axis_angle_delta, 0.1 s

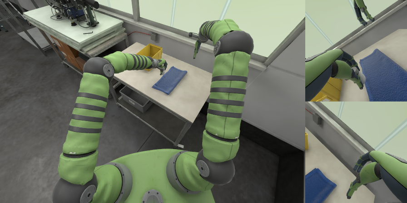R 805 -459 985, 0 0 -100, 88 -48 0, 64, tips 15 1 145, 23 80 143, 6 80 144. L 778 -200 869, 22 -20 -96, -70 65 -29, 33, tips 15 -19 147, 23 -67 144, 6 -68 144. Camera 46 -12 1520, 56 -8 -82, -14 -99 0

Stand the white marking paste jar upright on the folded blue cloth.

right position: 0.0 0.0 0.0; gripper: 6.4; thumb: 0.0 0.1 -0.1; index: 0.0 0.0 0.0; middle: 0.0 0.0 0.0
left position: -1.5 -4.9 -1.8; rotation: 0.03 0.02 -1.00 2.5; gripper: 1.9; thumb: 0.1 -1.7 0.0; index: -0.2 1.3 -0.4; middle: 0.0 0.8 -0.2
